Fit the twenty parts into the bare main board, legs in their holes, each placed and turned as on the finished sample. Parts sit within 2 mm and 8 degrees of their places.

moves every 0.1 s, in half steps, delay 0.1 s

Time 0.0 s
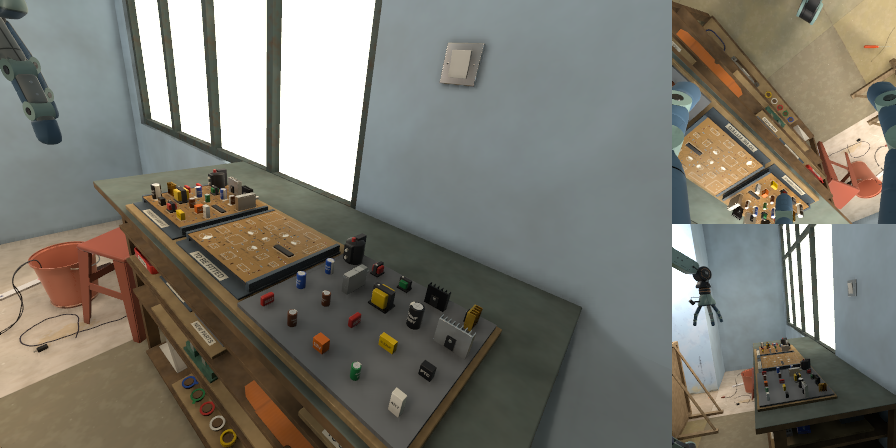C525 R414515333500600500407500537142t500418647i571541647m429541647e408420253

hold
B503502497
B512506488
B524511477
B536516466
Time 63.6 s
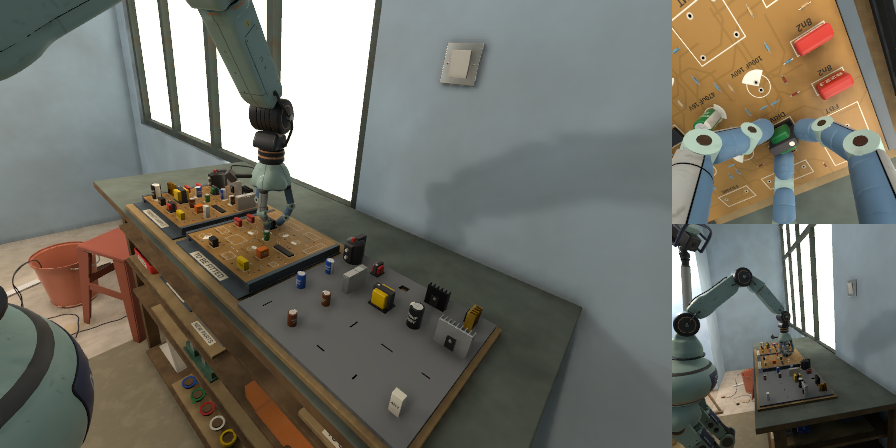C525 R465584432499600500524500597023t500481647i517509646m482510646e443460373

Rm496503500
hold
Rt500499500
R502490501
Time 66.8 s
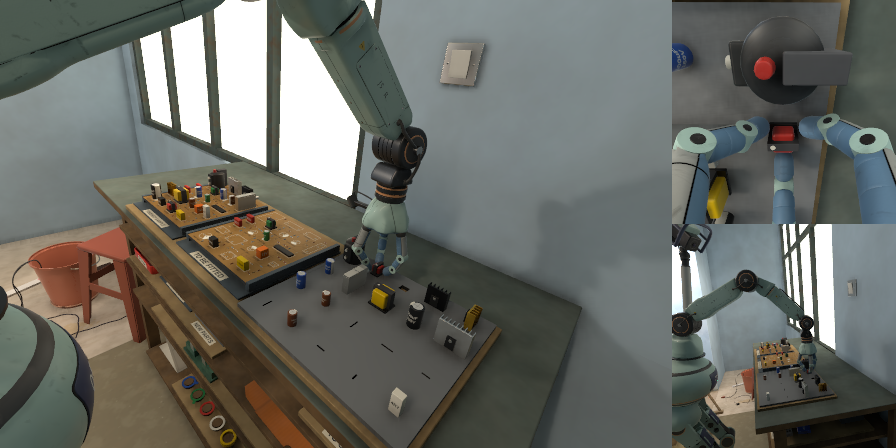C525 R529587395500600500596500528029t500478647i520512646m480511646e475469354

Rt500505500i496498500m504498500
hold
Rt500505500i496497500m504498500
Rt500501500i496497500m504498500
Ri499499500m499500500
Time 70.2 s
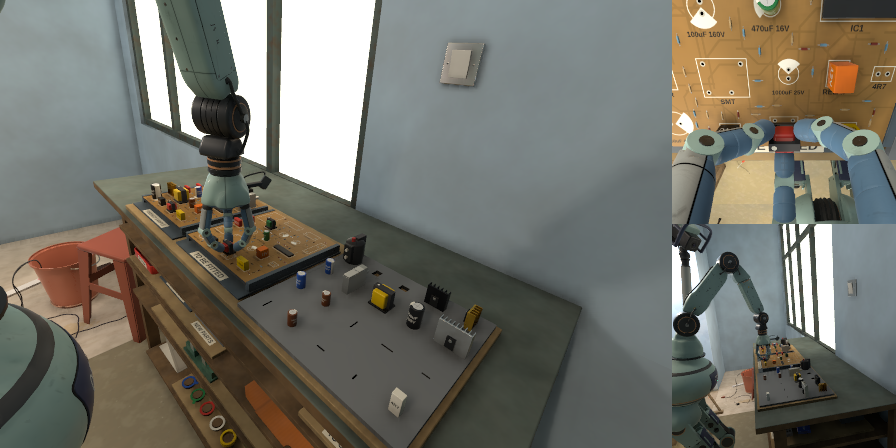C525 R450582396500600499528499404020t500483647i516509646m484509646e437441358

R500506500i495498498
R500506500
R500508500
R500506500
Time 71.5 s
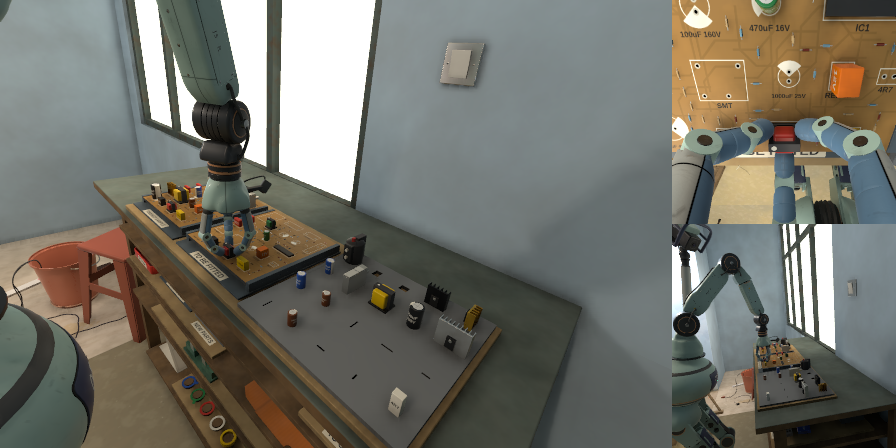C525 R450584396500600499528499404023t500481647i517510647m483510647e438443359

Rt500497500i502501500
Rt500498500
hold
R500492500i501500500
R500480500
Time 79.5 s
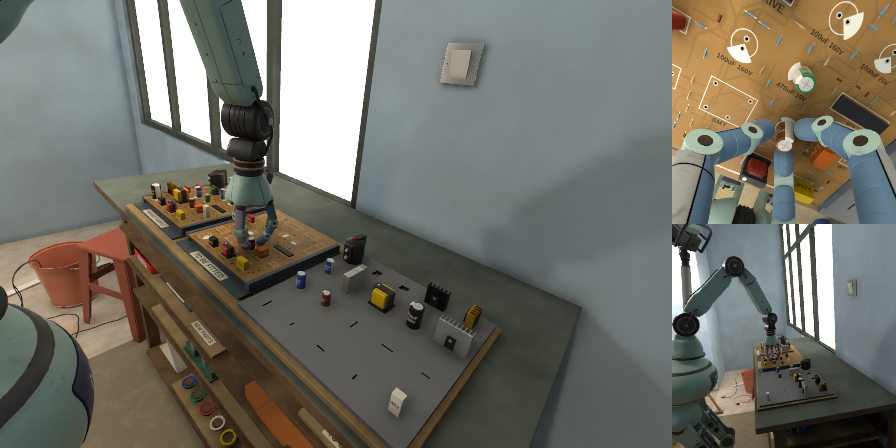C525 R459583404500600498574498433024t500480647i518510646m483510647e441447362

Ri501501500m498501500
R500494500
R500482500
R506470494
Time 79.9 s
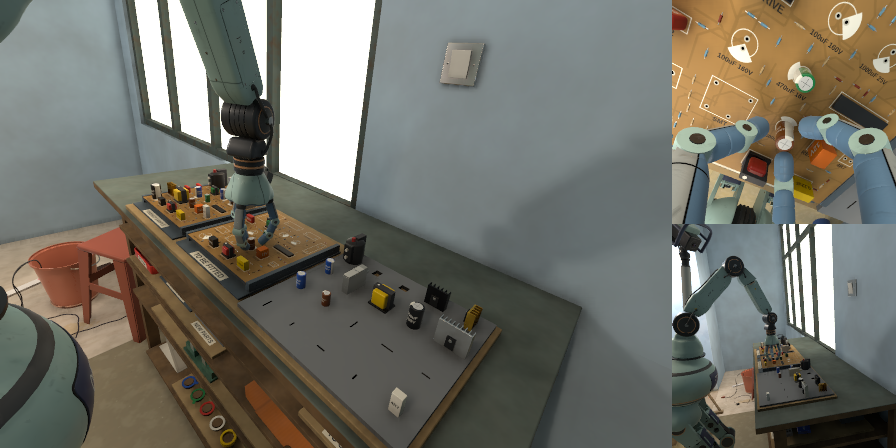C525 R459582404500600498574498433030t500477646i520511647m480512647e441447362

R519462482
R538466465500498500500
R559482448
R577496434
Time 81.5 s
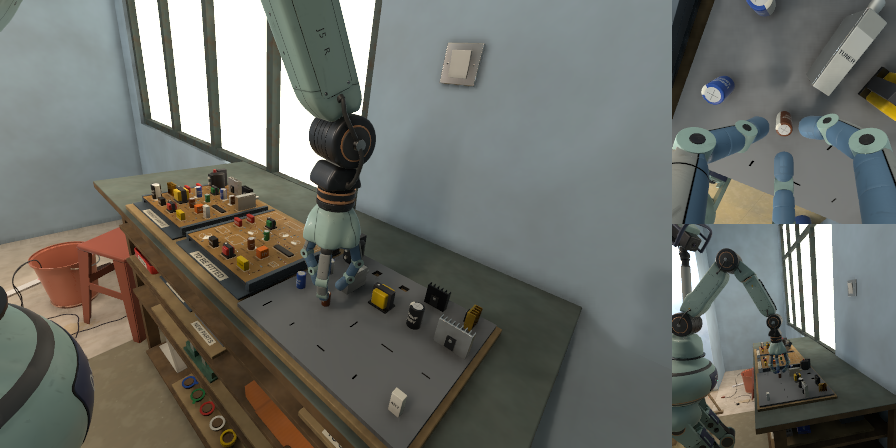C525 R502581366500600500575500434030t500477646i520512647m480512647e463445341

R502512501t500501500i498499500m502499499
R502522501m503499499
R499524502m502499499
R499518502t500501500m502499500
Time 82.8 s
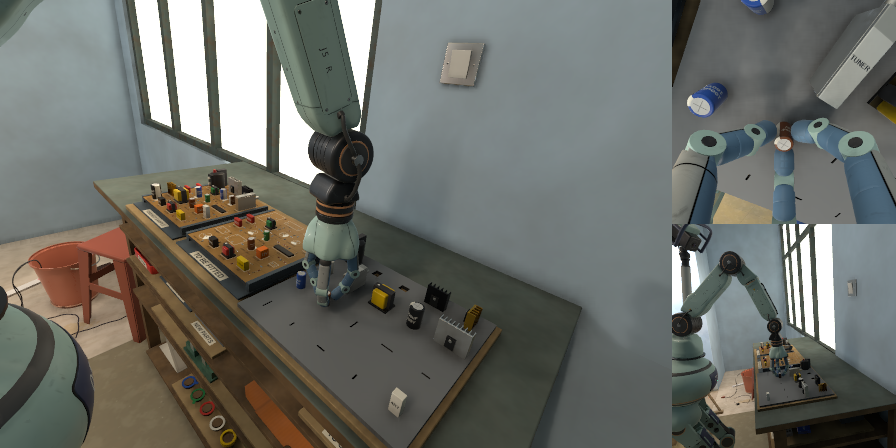C525 R502587366500600499575500434015t500485646i513508647m487508646e465448343

Rt500501499i498499499m501499499
Rt500502498i496497497m504497497
hold
R500498500i496498498m504498498
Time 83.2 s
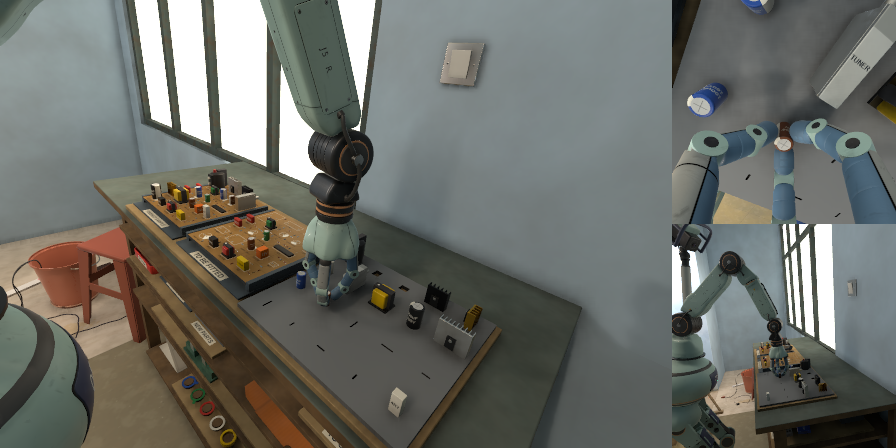C525 R502587366500600499575500434013t500485646i512507647m487507646e465448343

R500486500500498500500t500503499m503499499
R498474503500496500500
R494462513500488500500
R490456527500476500500
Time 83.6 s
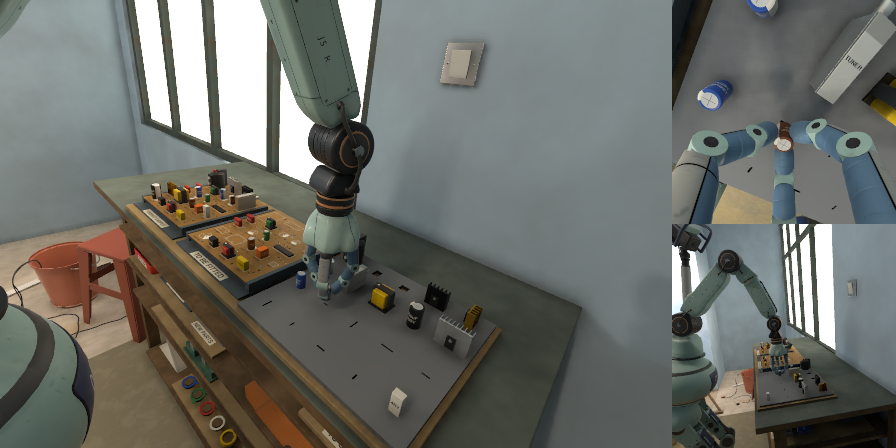C525 R502583367500600500577500436013t500486646i512507646m487507646e464446342

R482468548500458500500
R475486567500442500500
R470498578500432500500
R468500584500426500500
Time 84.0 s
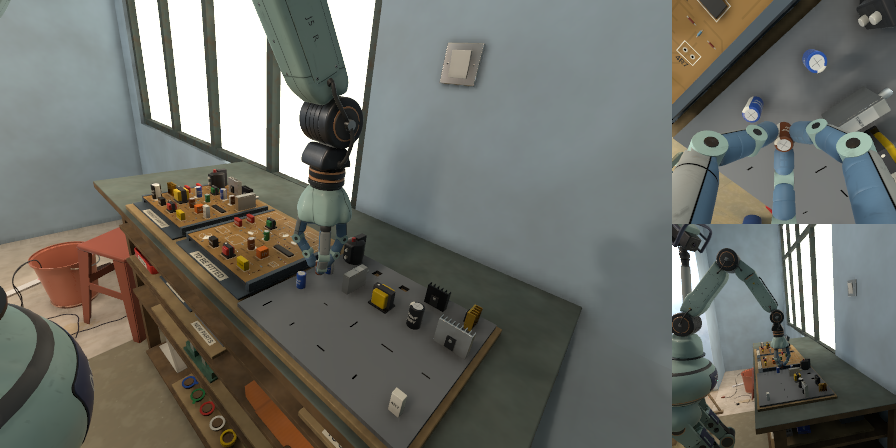C525 R497577378500600500594499467013t500486646i512507646m487507646e458443344

R467500586501422503500
R468500584501424503500
R467502586500424500500
R468500584500426500500
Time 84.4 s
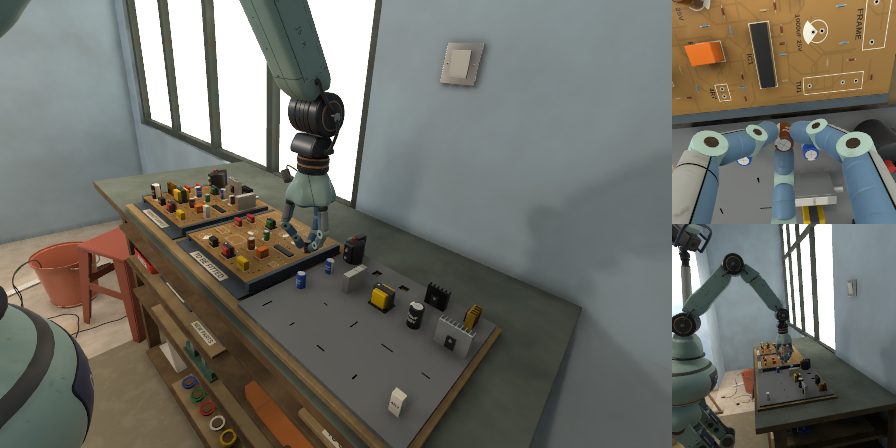C525 R490577397500600499597500524013t500486646i512507646m487507646e454447353

R470502578502432501500
R475506567502440501500
R484514547502458501500
R488520528500474500500
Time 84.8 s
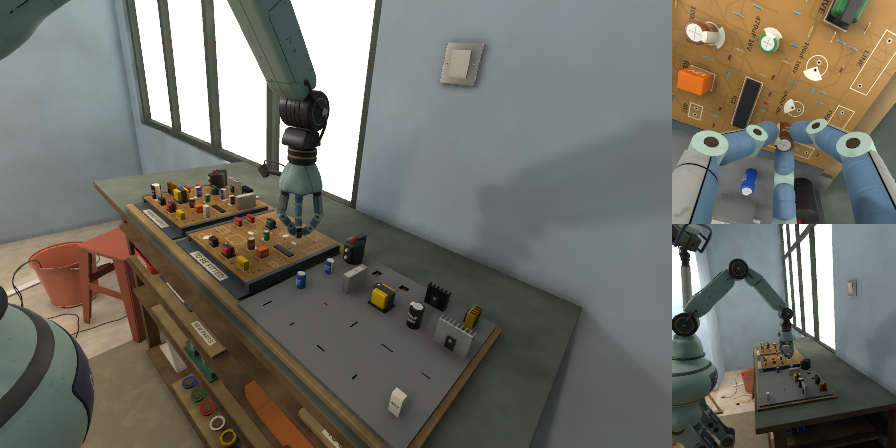C525 R484578413500600499575501567013t500486646i512507646m487507646e451452361

R494514513501488498500
hold
R501500498502500501500
hold
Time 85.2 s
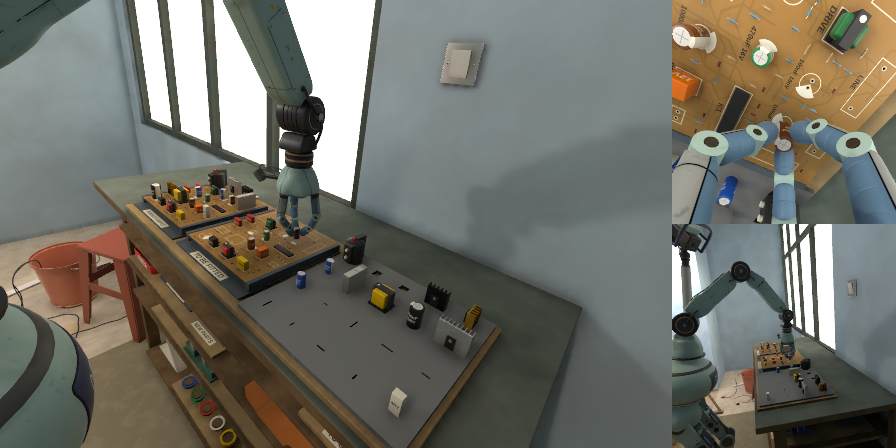C525 R483580416500600500569500573013t500486646i512507646m487507646e451454364

hold
hold
R499502502499502497500
R499504502
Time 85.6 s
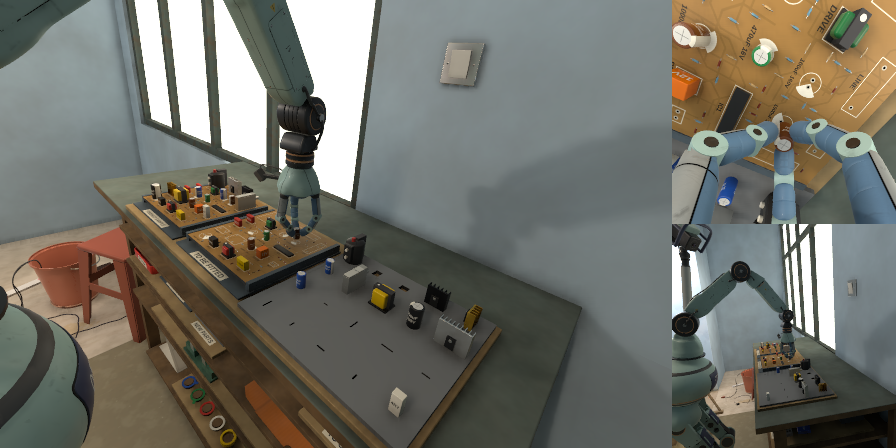C525 R483580415500600500569500572013t500486646i512507646m487507646e451454364

R500506500499500497500
R500508500
R500508500
R500508500
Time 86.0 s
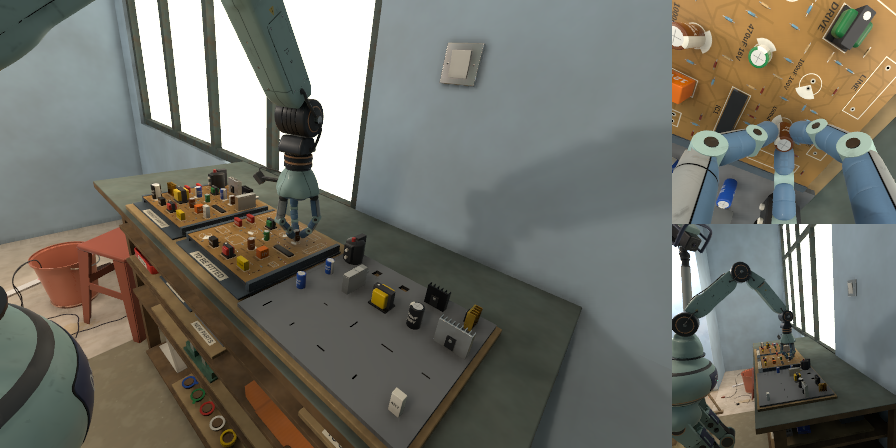C525 R483582416502600499569499572013t500486646i512507646m487507646e451455365

R500508500
R500508500
hold
hold
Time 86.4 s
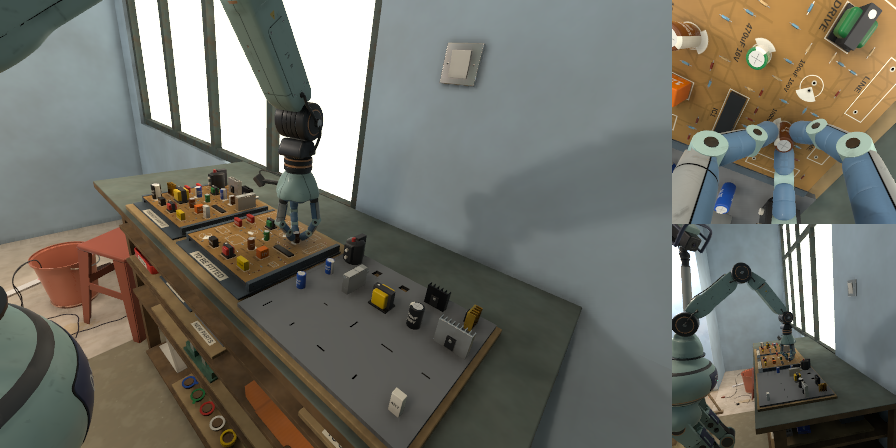C525 R483583416502600500569499572013t500486646i512507646m487507646e451456365

R500500500
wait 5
Rt500502499i498499499m502498499
Rt500501500i499500500m501500500
Rt500498500i502501500m498501500
Rt500496500i503502500m497502500
Rt500492500i508504500m493504500
Rt500492500i507504500m493504500
Rm495503500
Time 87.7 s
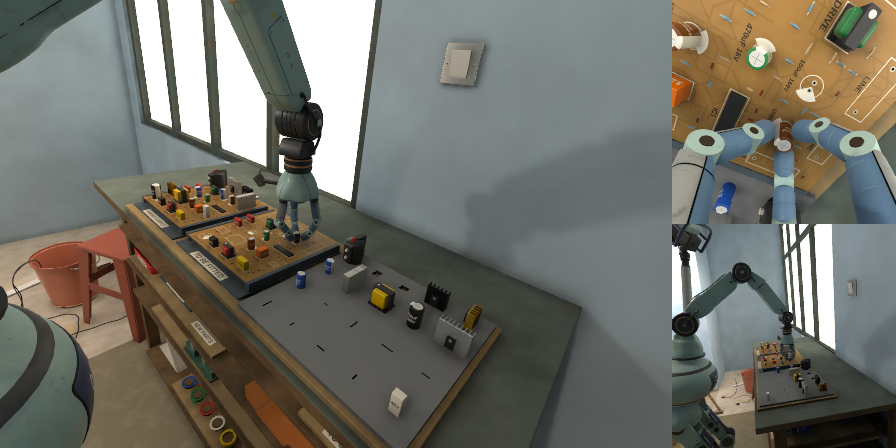C525 R483583416502600499569499572020t500482646i515509646m484509646e451456365

hold
R500496500
R501484498
R507470490
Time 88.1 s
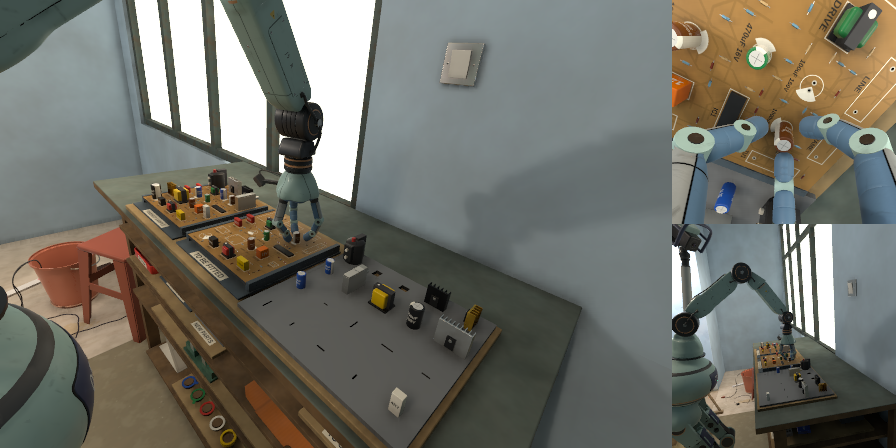C525 R483583416502600499569499572032t500476646i520512647m480512646e451456365

R521460476
R538462458
R555476435499498502500
R564496425
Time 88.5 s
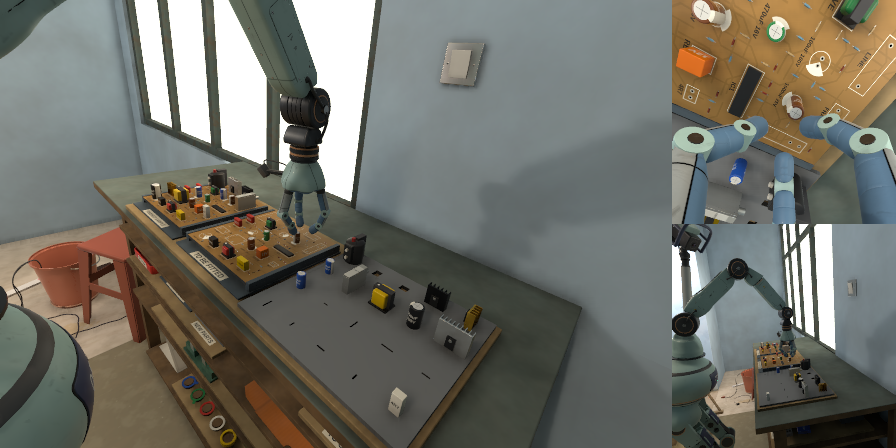C525 R487575410502600500569499572032t500476646i521512647m479512646e452451360

R563512427501500503500
R552522439
R536528457
R520524477
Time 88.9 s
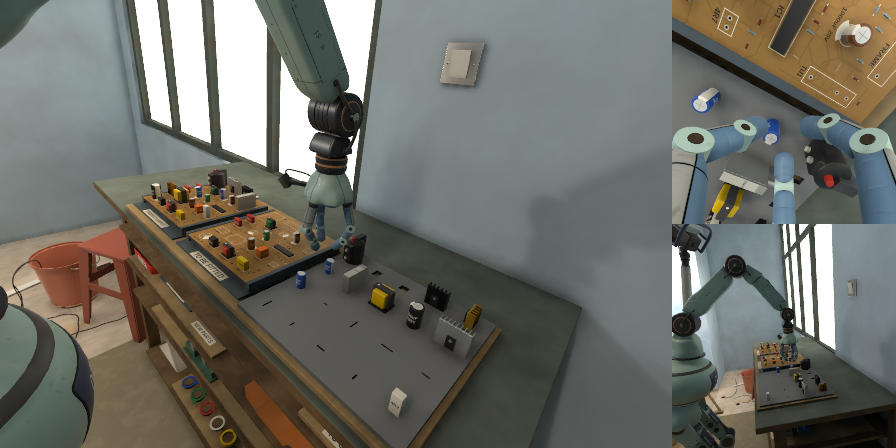C525 R500577395500600500569500572032t500476646i521512647m479512646e459450353

R508512491
hold
hold
R500512500500498500500t500503500i497498500m503498500
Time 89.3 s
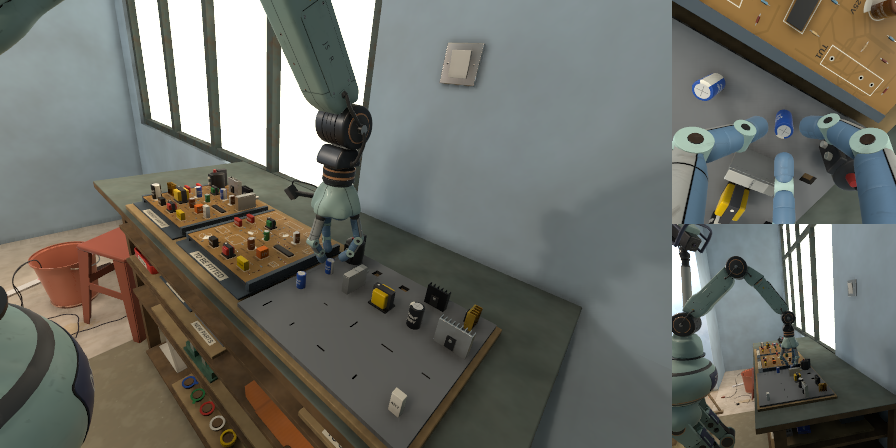C525 R503580392500600500569500572032t500476646i521512647m479512646e461452352

R500524500t500501500i498499500m502499500
R500524500t500501500
R500518500t500501499i498499499m501499499
R500512500
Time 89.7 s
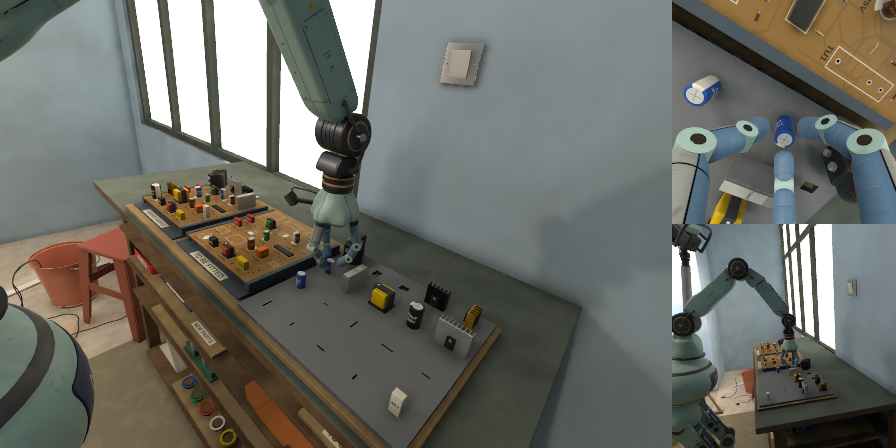C525 R503584392500600500568500573028t500478646i519511647m481511646e463454354

Rt500501500m501499500
hold
hold
Rt500503501i498499501m503498501
Rt500504501i497498501
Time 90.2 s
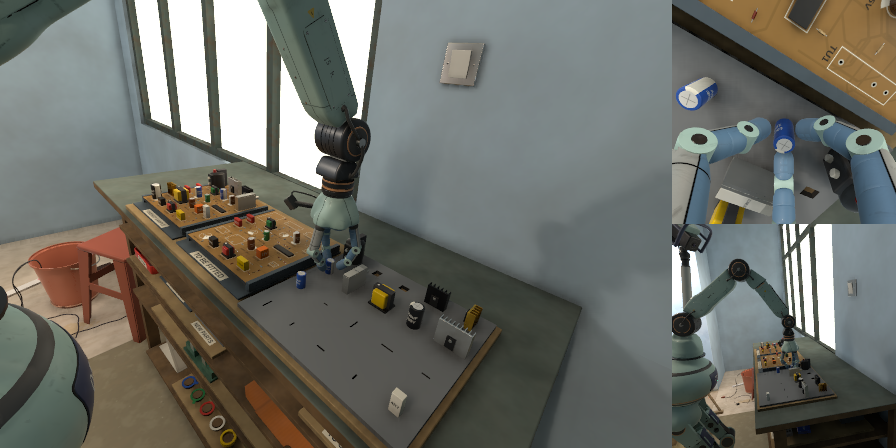C525 R503585392500600500568500573025t500479646i517510646m482510646e463455354

Rt500504500m504498500
Rt500506500i496498500m505497500
Rt500506500i495497500m505497500
Rt500505500i495497500m505497500
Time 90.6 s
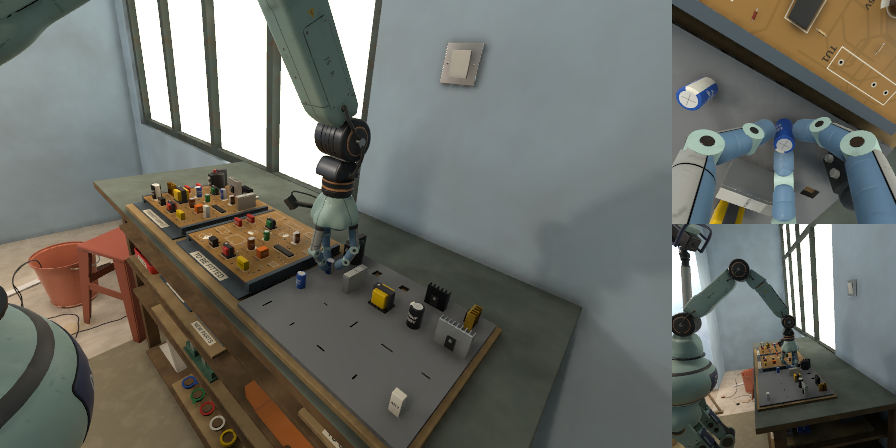C525 R503585392500600500568500573017t500483647i515508647m486508647e463455354

Rt500502498i496498497m504498497
Rt500503497i495497496m505497496
R500500500
R499488502i496498498
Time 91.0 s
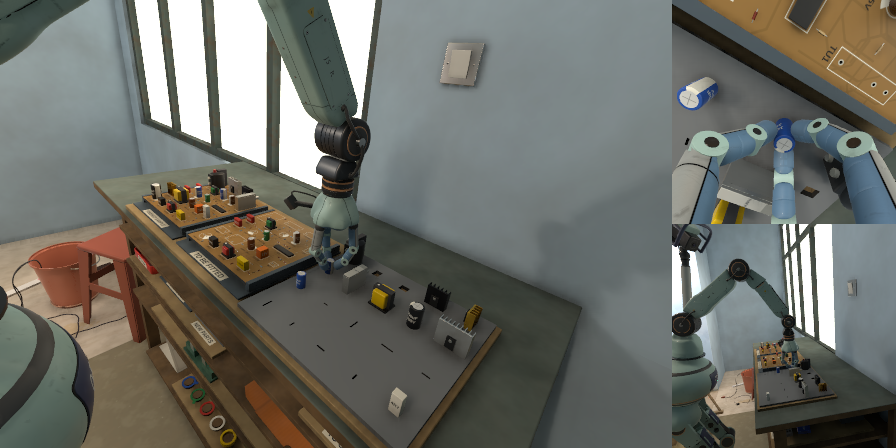C525 R503585392500600500568500573014t500485647i513508647m487507647e463455354

R496472507t500503499m504498498
R482446519
R467424536
R447420558
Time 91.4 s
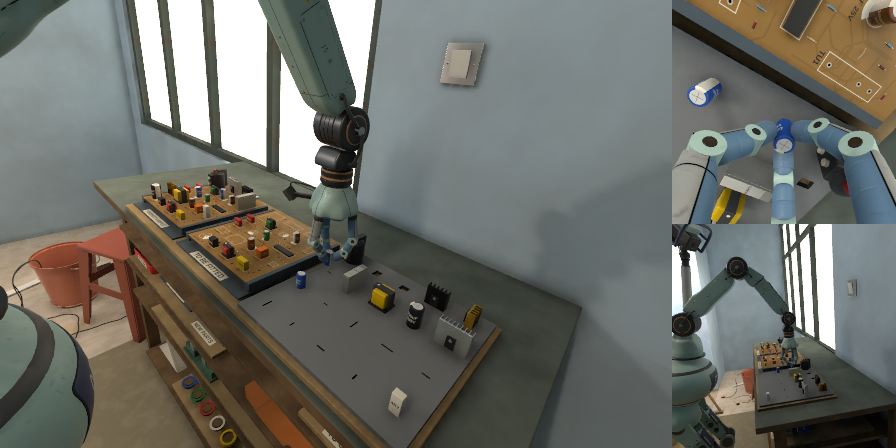C525 R502579394500600500568500573014t500485646i513508646m487507646e460451353

R433432576
R424470586
R420510589
R429548578
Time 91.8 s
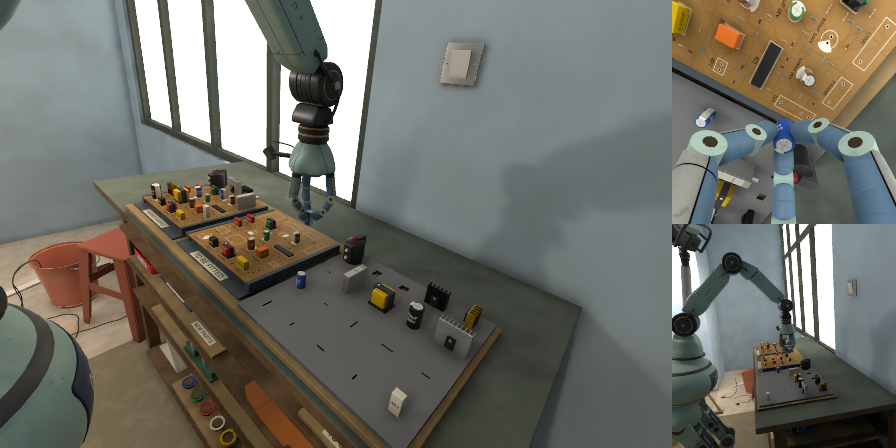C525 R488566409500600500568500573014t500485647i513508646m487507646e449445355

R446566563
R466558540502502501500
R481538521
R493516507
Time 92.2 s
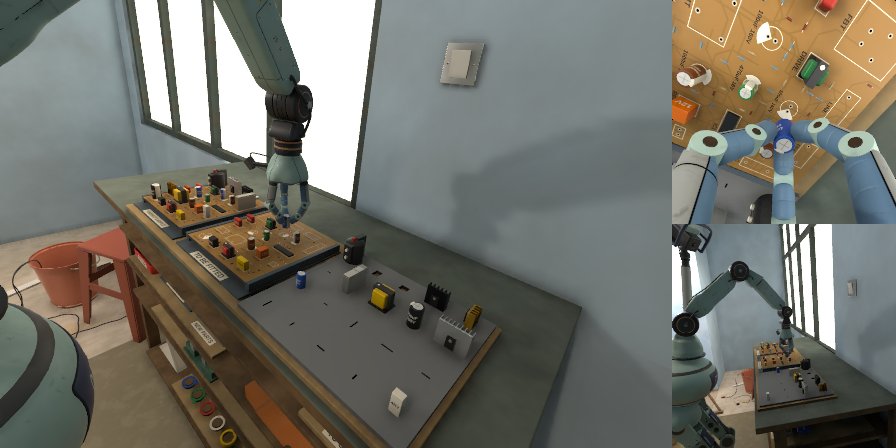C525 R475577423500600499569501573014t500485647i513508646m487507646e447454367

R497504501
hold
hold
hold
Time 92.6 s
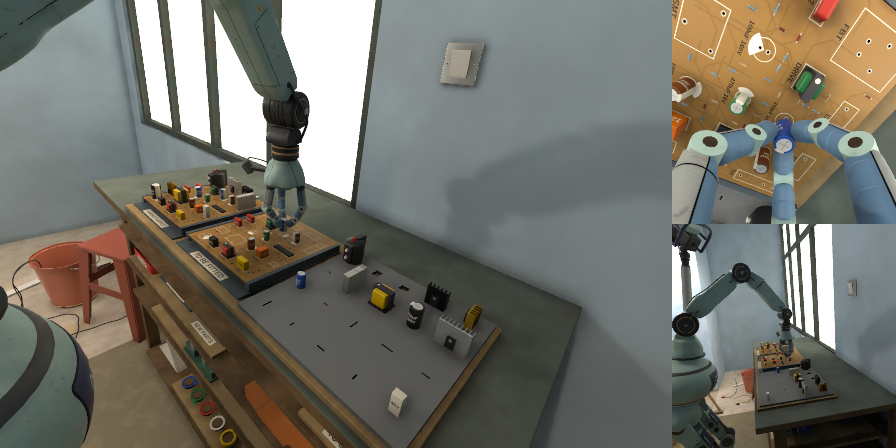C525 R474579424500600500569500572014t500485647i513508646m487507646e447455368

R502502501498500499500
R500506500
R500508500498498499500
R500508500
R500508500
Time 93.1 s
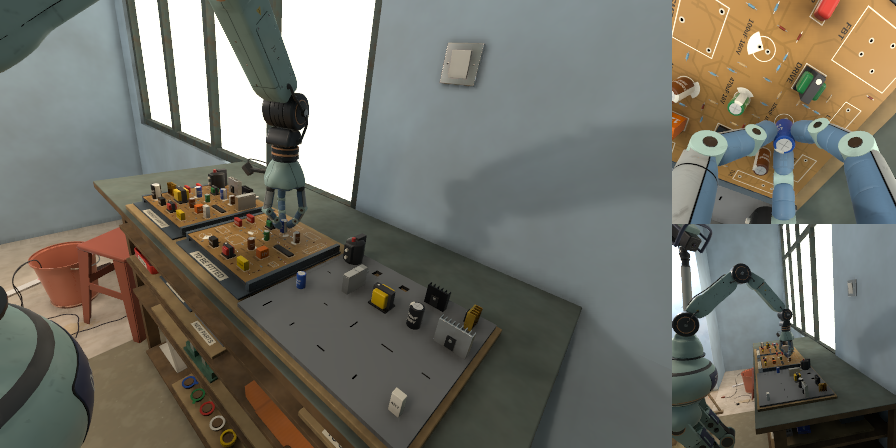C525 R474580424501600499569500573014t500485647i513508646m487507646e447456368

R500508500
R500508500
R500506500
hold
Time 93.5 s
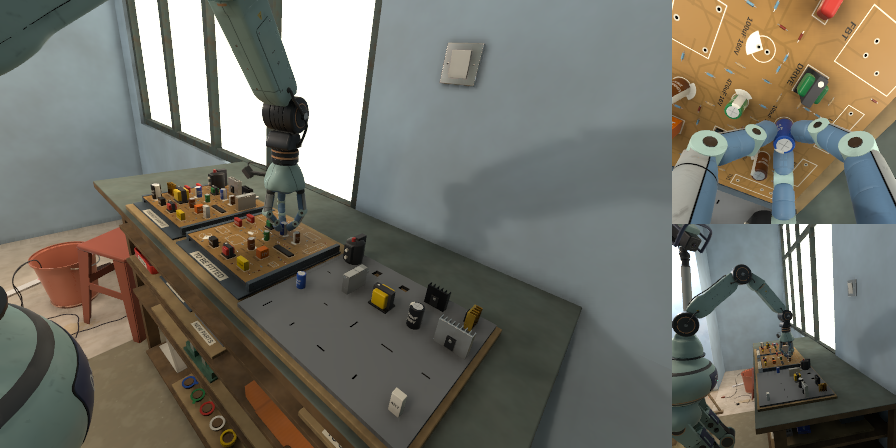C525 R474582424501600499568501573014t500485647i513508646m487507646e447457369

hold
R500502500t500502499i498499499m502499499
Rt500499500i500499500m500499500
Rt500498500i502501500m498501500
Rt500496500i504502500m496502500
Rt500493500i506504500m494504500
hold
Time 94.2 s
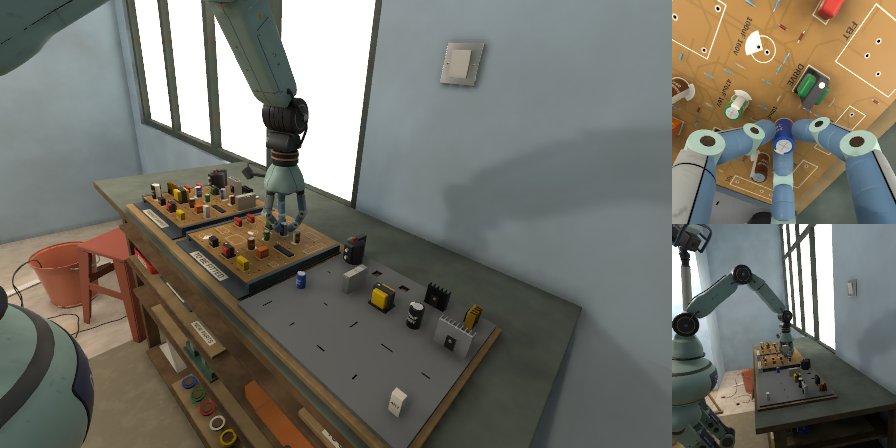C525 R474582424501600499568500573018t500483647i515508646m485508647e447457369

Ri503502500
Rt500499500
R500492500
R500480500
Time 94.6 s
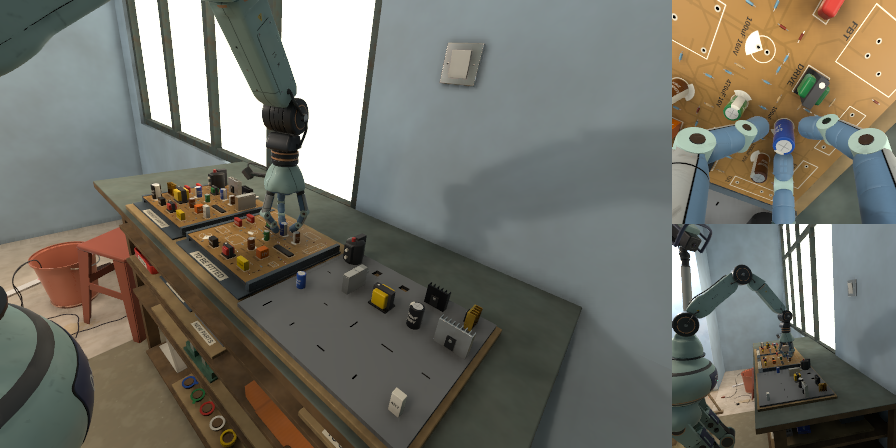C525 R474582424501600499568500573030t500477647i520511646m480511647e447457369

R505466489500502500500
R512452472500504500500
R525454447500508500500
R538470420499512502500
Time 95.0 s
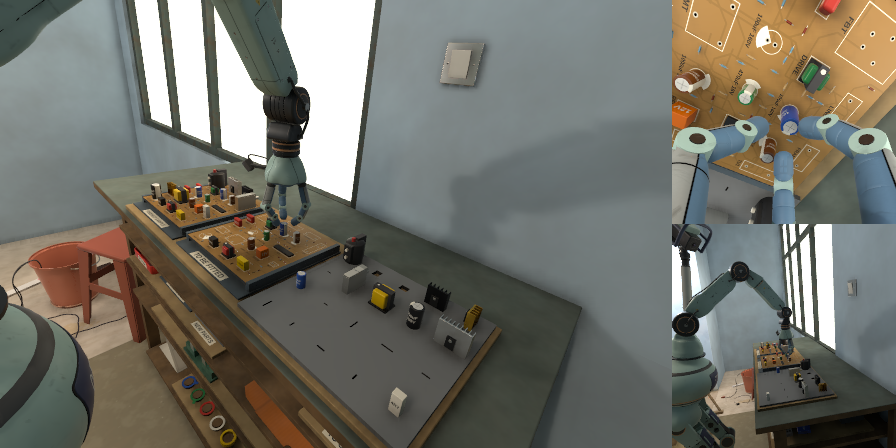C525 R476575421501600499569500572030t500477647i520511646m480511647e446452365

R550488399499514502500
R555496388500516500500
R556500383500516500500
R554500382498516499500
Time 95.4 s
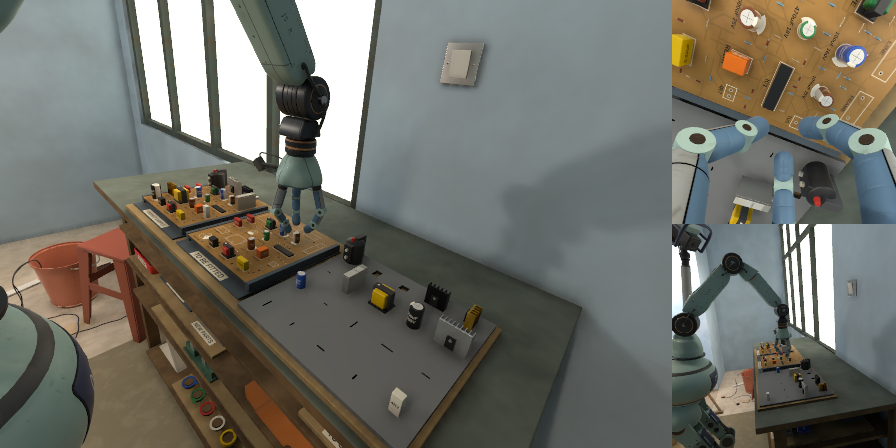C525 R486571400500600499577500564030t500477647i520511646m480511647e450444353

R556500383498516499500
R557500382498518499500
R557500382498518499500
R556500383500516500500
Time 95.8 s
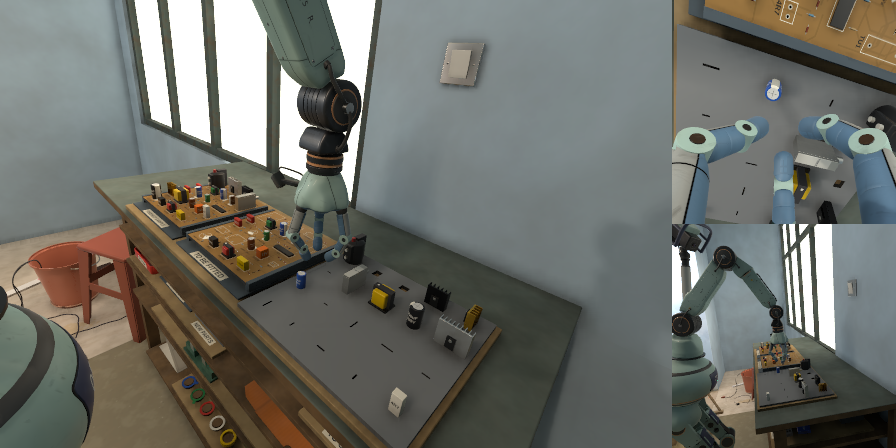C525 R498571374500600500584500554030t500477647i520511646m480511647e455440341

R557500382500516500500
R558500380498516499500
R556500383497516501500
R557502382497516501500
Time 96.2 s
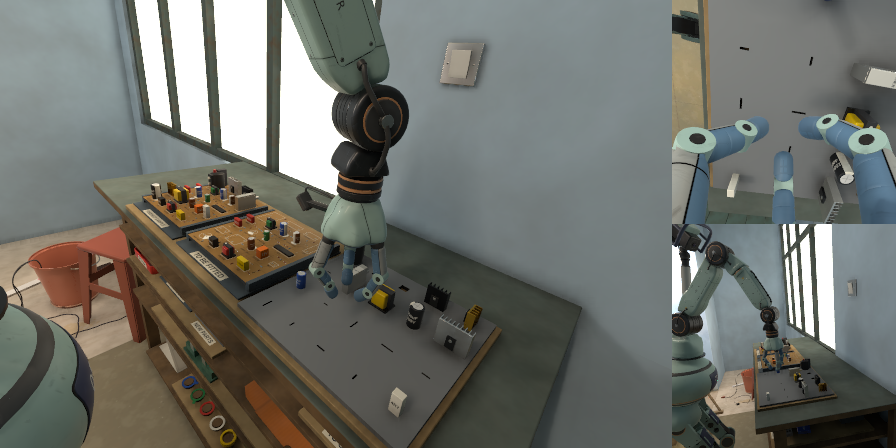C525 R511571348500600501590500543030t500477647i520511646m480511647e461439330

R555512388498516499500
R549528401498516499500
R537538422498512499500
R527536448498506499500
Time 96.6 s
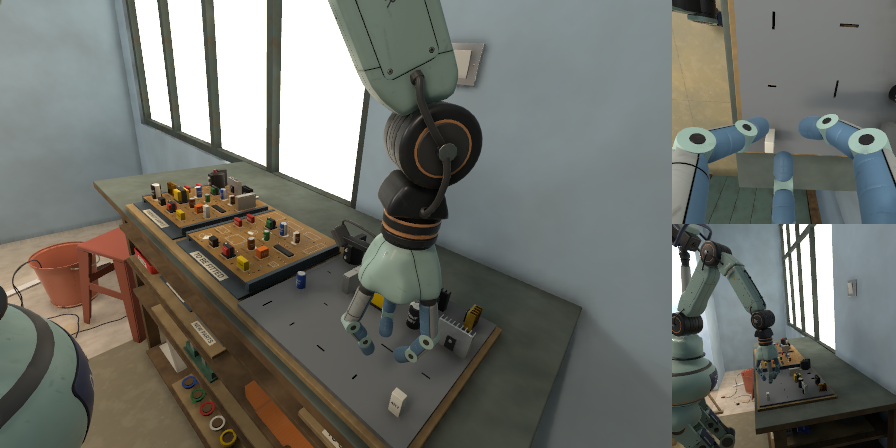C525 R522574324499600500595501532030t500477647i520511646m480511647e470442319

R513524473498504499500
hold
R500502500
hold
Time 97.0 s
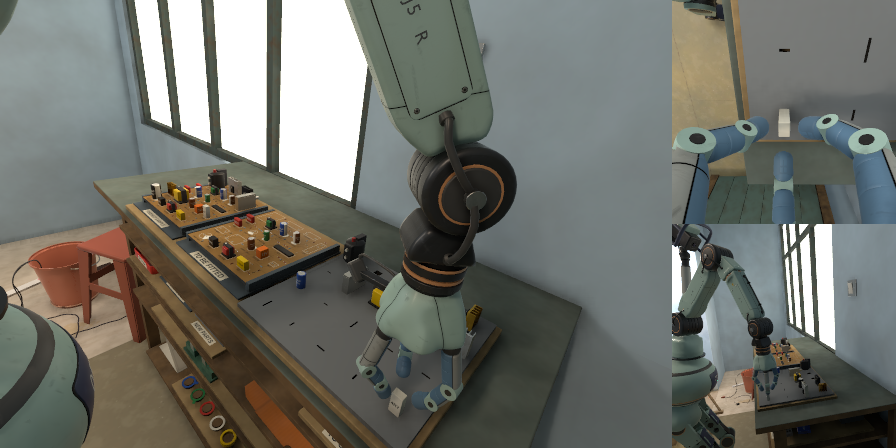C525 R526580317500600500596500529030t500477647i520511646m480511647e475446316

hold
R500512500t500502499i498499499m502499499
R500522500
R500526500t500501500i499499500
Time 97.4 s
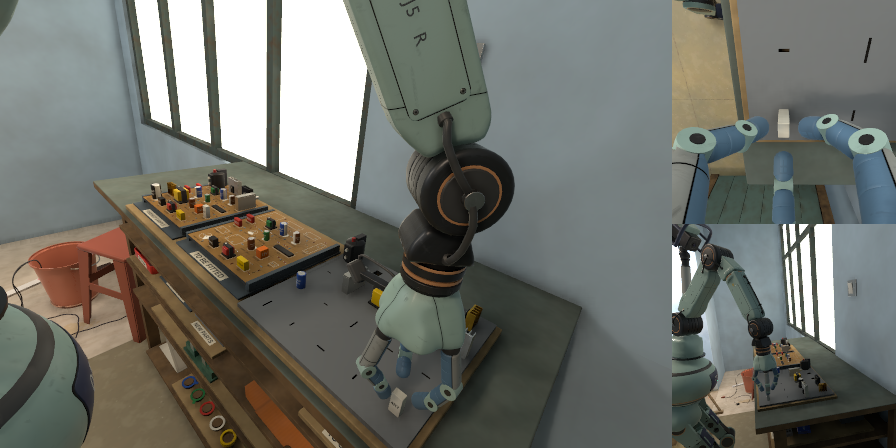C525 R526581317500600500596500529029t500477646i519511646m480511647e475447316

R500522500
Rm501500500
R500502500t500501500i499500500
Rt500503500i497499500m502499501
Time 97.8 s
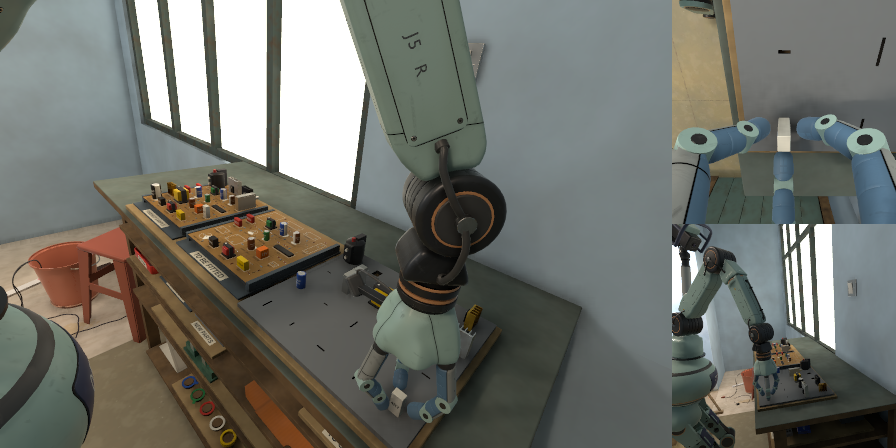C525 R526585317500600500596500529027t500478646i519510646m482510646e478449316

Rt500501500i499499500m501500500
Rt500501500i499499500
Rt500504500i497498500m504498500
hold
Rt500504500i496498500
Rt500504500i496498500m504498500
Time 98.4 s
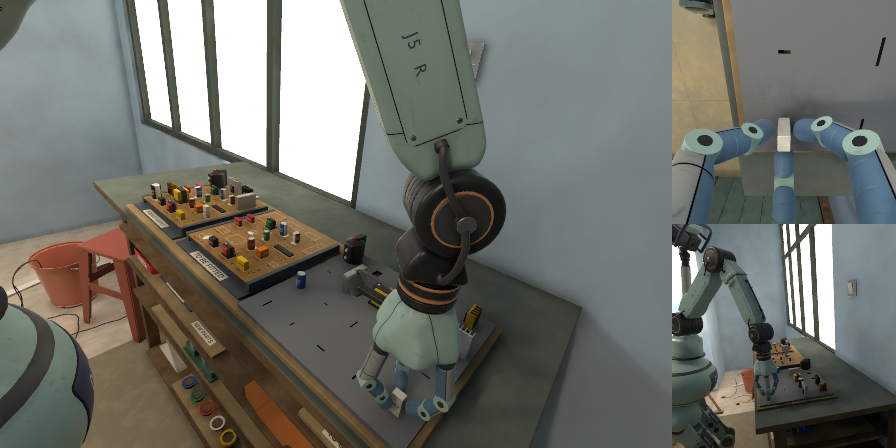C525 R526585317500600500596500529019t500483646i515509646m485509646e478449316

Rt500504500i496498500m504498500
Rt500504500i496498500m504497500
Rt500501499i498499499m502498499
Rt500502498i496498497m504497497
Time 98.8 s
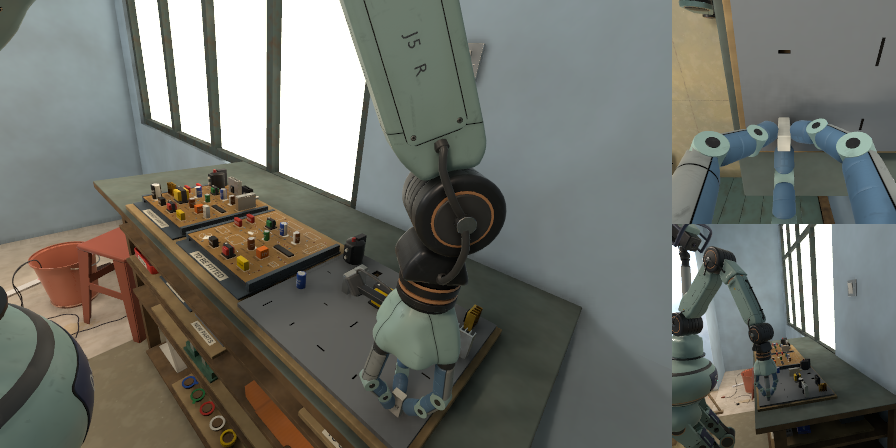C525 R526585317500600500596500529012t500486647i512507647m488507647e478449316

R500496500m504498497
R500484500i497498498m503499498
R494466508t500503499
R485450523i498498499
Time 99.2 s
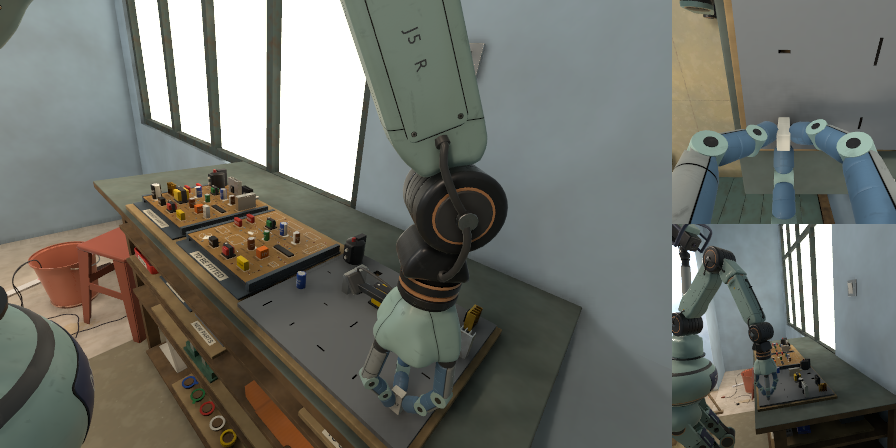C525 R526583317500600500596500529011t500486646i512507646m489506646e477448316

R469452547
R451468571
R439486589502500501500
R431496601
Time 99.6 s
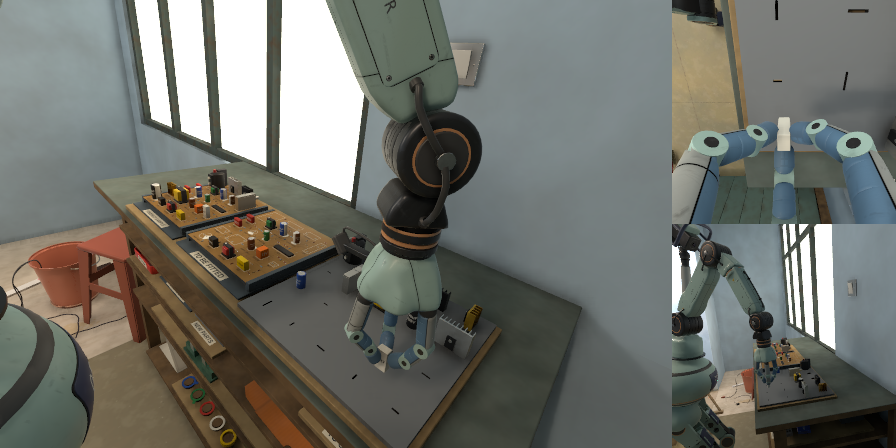C525 R519574326500600500596500529011t500486646i512507646m489507646e468441320

R426500605
R426500605
R424500608501500503500
R426500609
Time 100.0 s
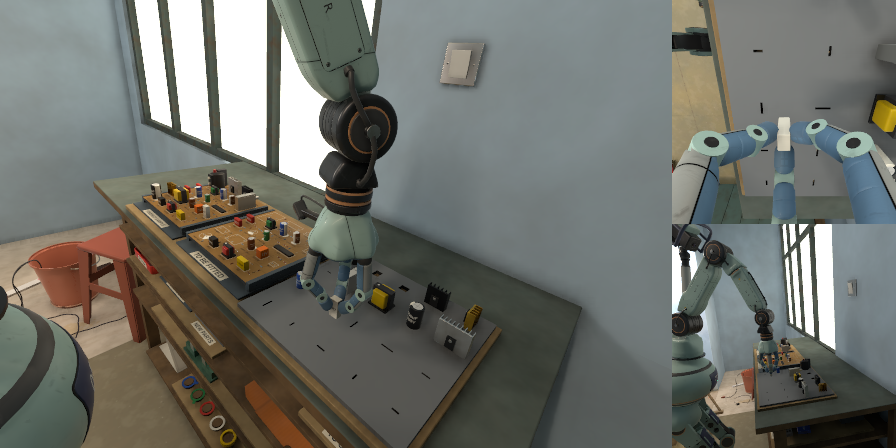C525 R504574349500600500596500529011t500486646i512507646m489507646e459438331

R427500607503500502500
R428500606
R428504601
R435512591
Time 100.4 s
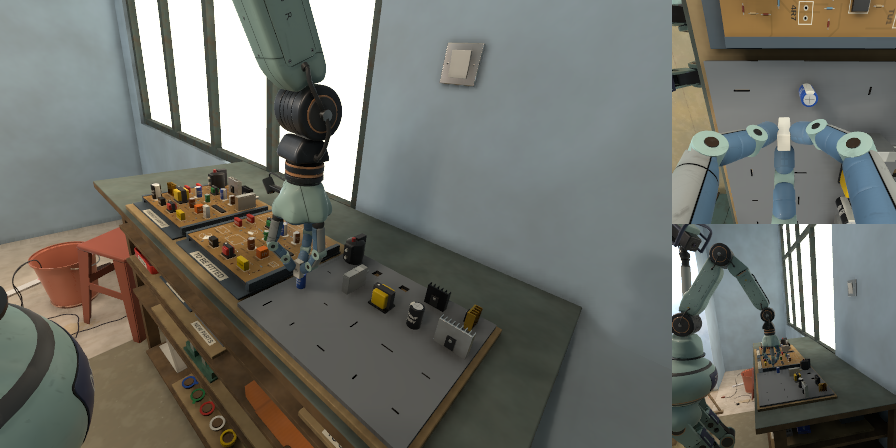C525 R487573372500600500596500529011t500486646i512507646m489507646e451438341

R448520576
R467524550
R482522527
R495512511
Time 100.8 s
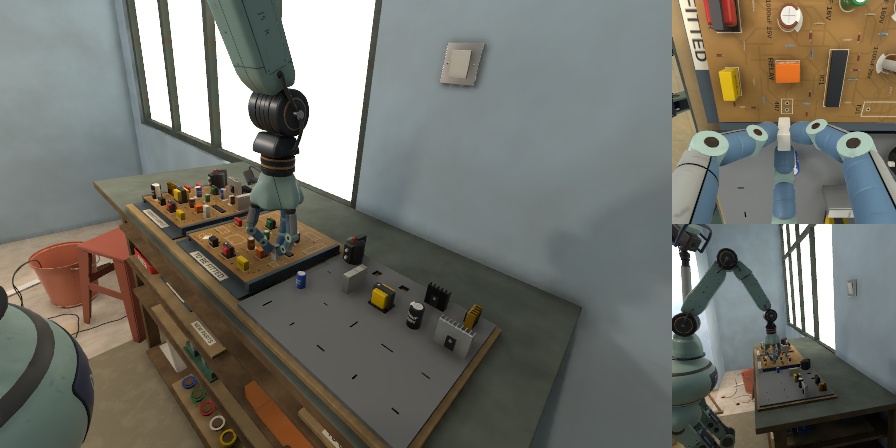C525 R476577388499600500596501528011t500486646i512507646m489507646e448441350

Ri498497499m502498499
R500500500502500501500
hold
hold
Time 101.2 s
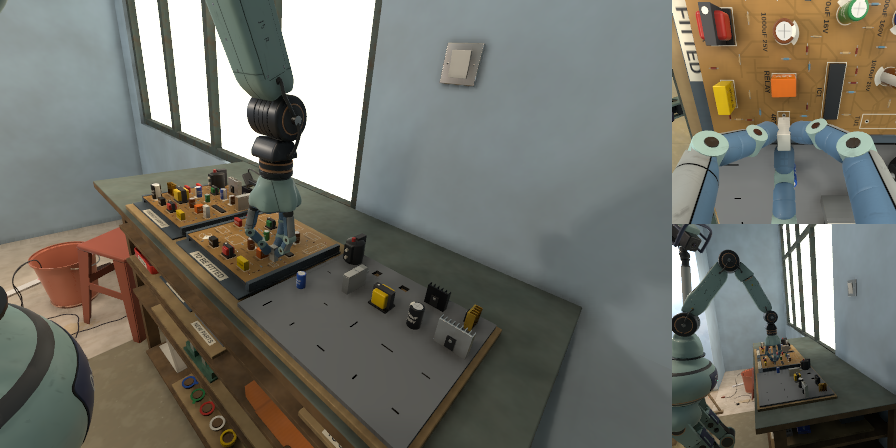C525 R475579390499600501596501529011t500486646i512507646m489507646e448442352

hold
R500502500
R500506500502500501500
R502508501
R501508498
